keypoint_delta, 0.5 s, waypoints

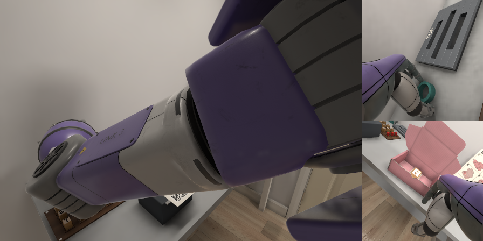R 420 318 605, 0 100 1, -84 0 54, 32, tips 15 15 124, 15 79 126, 6 43 74, -10 40 66. L -339 434 564, -20 98 -5, 21 -1 -98, 35, tips 15 -12 124, 15 -81 125, 6 -44 75, -10 -40 66. Base. Camera 449, 0 39 92, 100 -1 0

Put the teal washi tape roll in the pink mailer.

R500500500504500497496500502t500500500i500500500m500500500r500500500 L500500500498500510502500490t500493500i500507500m500500500r500500500 B500500500
